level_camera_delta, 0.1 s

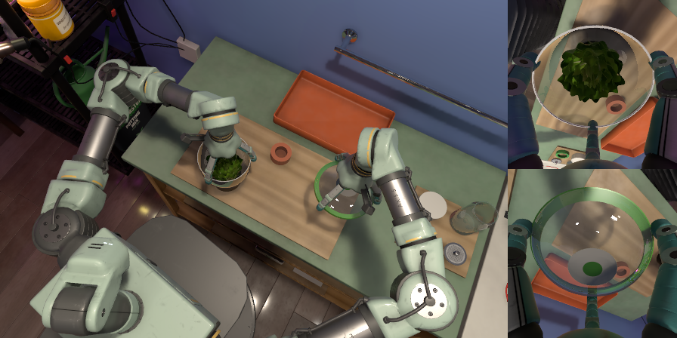R 260 851 299, 0 100 0, -92 0 39, 142, tips 0 -85 145, 74 42 145, -73 41 146. L -55 897 401, 0 100 0, -50 0 87, 142, tips 0 83 146, 69 -39 147, -70 -40 147. Base. Camera 1070, 3 92 38, 100 -3 0

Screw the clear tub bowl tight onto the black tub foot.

R500500500500500500496t500502501i498499501m503499501 L498502500500547500488t500497501i495502502m505502502 B500500500
